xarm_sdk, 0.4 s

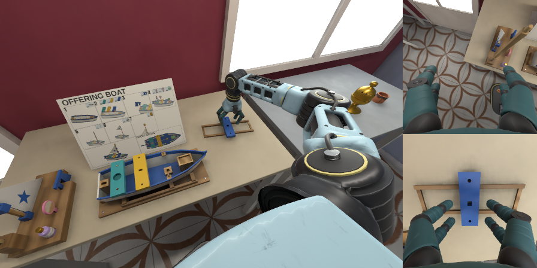R 483 -482 67, 0 -1 -100, -45 -89 1, 57, tips 19 -37 131, 19 37 131, -19 36 131, -19 -37 131. L 401 449 355, 44 13 -89, 3 -99 -13, 112, tips 19 66 131, 19 -66 131, -19 -66 131, -19 66 131. Base. Camera 115 -46 617, 52 -38 -76, -59 -81 0
right.set_servo_cartesian([483.2, -482.5, 66.9, 179.7, -0.1, -26.7])
right.set_gripper_position(435)
right.move_thumb(18.6, -36.9, 131.1)
right.move_index(18.6, 36.5, 130.7)
right.move_middle(-18.6, 36.5, 130.9)
right.move_ring(-18.6, -36.6, 130.7)
left.set_servo_cartesian([400.9, 448.6, 355.2, -171.4, -26.2, -2.1])
left.set_gripper_position(850)
left.move_thumb(18.6, 66.1, 131.0)
left.move_index(18.6, -66.1, 131.0)
left.move_middle(-18.6, -66.1, 131.0)
left.move_ring(-18.6, 66.1, 131.0)
base.move(0.0, 0.0, 0.0)

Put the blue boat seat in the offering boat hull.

right.set_servo_cartesian([484.0, -482.0, 60.9, 179.7, -0.2, -26.6])
right.set_gripper_position(437)
right.move_thumb(18.6, -36.8, 131.2)
right.move_index(18.6, 36.9, 130.8)
right.move_middle(-18.6, 36.8, 130.9)
right.move_ring(-18.6, -36.9, 130.7)
left.set_servo_cartesian([400.8, 448.6, 355.2, -171.4, -26.2, -2.0])
base.move(0.0, 0.1, 0.0)
